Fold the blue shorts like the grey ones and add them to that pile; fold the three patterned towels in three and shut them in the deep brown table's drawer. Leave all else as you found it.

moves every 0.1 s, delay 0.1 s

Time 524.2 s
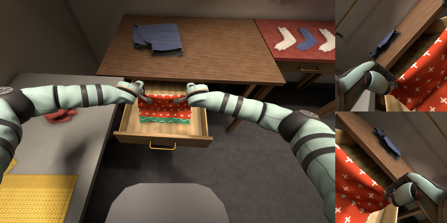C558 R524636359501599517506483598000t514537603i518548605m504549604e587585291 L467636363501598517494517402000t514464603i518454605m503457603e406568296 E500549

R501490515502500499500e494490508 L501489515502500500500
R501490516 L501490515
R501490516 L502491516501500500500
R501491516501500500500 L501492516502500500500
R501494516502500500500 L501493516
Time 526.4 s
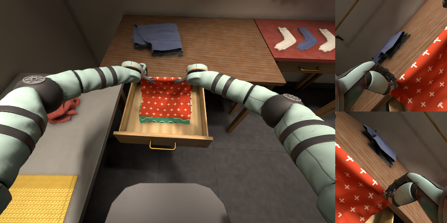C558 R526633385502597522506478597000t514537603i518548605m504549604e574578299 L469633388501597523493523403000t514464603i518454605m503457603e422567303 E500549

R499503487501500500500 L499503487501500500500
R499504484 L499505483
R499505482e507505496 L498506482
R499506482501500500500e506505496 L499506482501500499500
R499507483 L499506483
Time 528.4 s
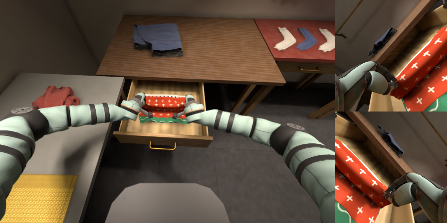C558 R524653355502597526506474596000t514537603i518548605m504549604e585595285 L467653358502596526494526404000t514464603i518454605m503458603e407583290 E500549

R499514492 L500514492
R500515492 L500515492
R500513493e496504498 L500513493
R500511495e496502500 L499511495
R500508497 L499508497
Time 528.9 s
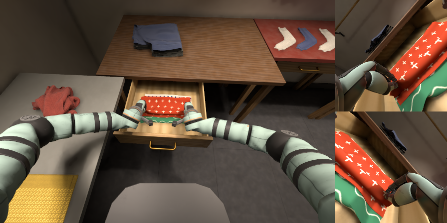C558 R524662350502597526506474596000t514537603i518548605m504549604e583599282 L467662354502596526494526404000t514464603i518454605m503458603e408588288 E500549

R500505497 L500505497
R500502498 L500502498
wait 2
Rt503527484i498479489m500490496
Rt503525486i499480490m500491496 Lt502476487i498518491m501504498
Rt501518491i499485493m500493497 L500498498t500493497i499506497m501498501
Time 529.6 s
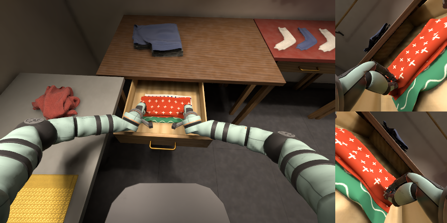C558 R524665350501597526506474596000t514537603i518548605m504549605e582600282 L466665353502596526494526404000t514464603i518454605m503457603e409589287 E500549

R500498498t499503498i499495498m500498499 L500498498499500500500t499505501i499499500m500494502
R500498497t499491501i500503500m500503500 L500498498t498510501i500494500m500491502
R501498497499500500500t498491502m500502501 L500498497t498508501i500497500m500494501
R501498497t498487502i499508501m500506501 L500498496t499510501i500493500m500492501
R500498496t499493501i500504501m500503501 L500498496t500503500i500497500m500497500
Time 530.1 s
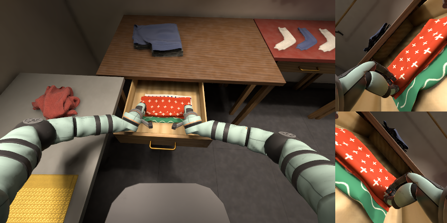C558 R524665349502597525506475597008t513530604i518550605m503551605e582600281 L466665352502597525494525403010t513472604i518450605m504449605e409589287 E500549

R499498496t500493500i500506500m500506500 L500498496t500505500i500494500m500495500
R499498496t500499500i500501500m500502500 L500498496499500500500t500502500i500498500m500498500
R500498495499500500500t500495500i500505500m500505500 L500497495t500505500i500494500m500495500
R500497494498500500500t500498500i500502500m500502500 L500497494499500501500t500503500i500498500m500498500
R499495492498500500500t500495500i500505500m500505500 L500496493498500501500t500505500i500495500m500495500
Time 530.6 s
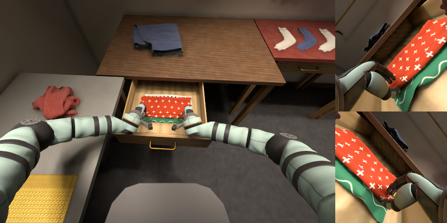C558 R524665347502597524506476597022t512522605i517557605m503557605e583600280 L466665350502597524494524403022t512478604i518443605m504443605e408589286 E500549

R499494491497500500500t500498500i500502500m500501500 L499494492497500500500t500502500i500498500m500498500e497493503
R500493493t500496500i500504500m500503500 L499492493497500500500t500504500i500496500m500496500
R501491496499500500500t500498500i500502500 L500491496m500498500
R500490498499500500500t501497500i500503500m500503500 L500490498499500500500m500498500
R500490499 L500490498t500502500i500498500m500498500
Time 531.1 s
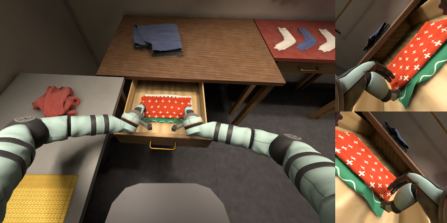C558 R523662344501598520506480598031t512518604i517561605m503561605e585600280 L466662347501598520494520402031t512482604i518439605m503439605e406587287 E500549

R500492499 L501491499i500499500m500499500
R500494499t500499500 L500493499
R500495499499500501500 L500496499
R500497499
R500498499500500500500
